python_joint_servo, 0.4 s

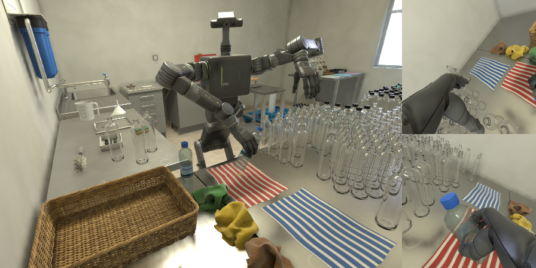R joints 99 41 -132 114 28 -30 107, 438 -102 131, -8 31 -95, 97 23 -1, 50, tips 16 14 125, 21 78 125, 4 80 126, -13 78 121, -27 75 109. L joints 112 37 -97 102 79 -69 54, 515 101 393, 0 0 -100, -97 25 0, 96, tips 15 12 123, 21 -106 124, 4 -106 125, -13 -107 122, -28 -104 102. Torso joints 367. Base. Camera 1234 -654 604, -87 33 -38, 37 93 -4
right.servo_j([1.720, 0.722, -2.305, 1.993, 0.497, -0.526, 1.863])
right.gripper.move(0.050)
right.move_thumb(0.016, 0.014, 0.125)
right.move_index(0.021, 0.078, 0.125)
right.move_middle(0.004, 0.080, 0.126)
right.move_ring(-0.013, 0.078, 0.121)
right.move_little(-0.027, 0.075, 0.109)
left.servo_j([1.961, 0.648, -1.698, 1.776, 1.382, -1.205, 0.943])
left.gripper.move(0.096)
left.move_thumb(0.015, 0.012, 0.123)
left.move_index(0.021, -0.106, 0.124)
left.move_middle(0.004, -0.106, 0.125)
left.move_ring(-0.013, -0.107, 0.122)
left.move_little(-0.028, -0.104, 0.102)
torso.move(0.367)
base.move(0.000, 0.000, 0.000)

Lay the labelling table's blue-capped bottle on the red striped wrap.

right.servo_j([1.667, 0.656, -2.233, 1.993, 0.562, -0.819, 1.720])
right.gripper.move(0.035)
right.move_thumb(0.017, 0.038, 0.120)
right.move_index(0.021, 0.066, 0.123)
right.move_middle(0.004, 0.072, 0.124)
right.move_ring(-0.012, 0.077, 0.122)
left.servo_j([1.957, 0.649, -1.701, 1.779, 1.376, -1.201, 0.947])
torso.move(0.370)
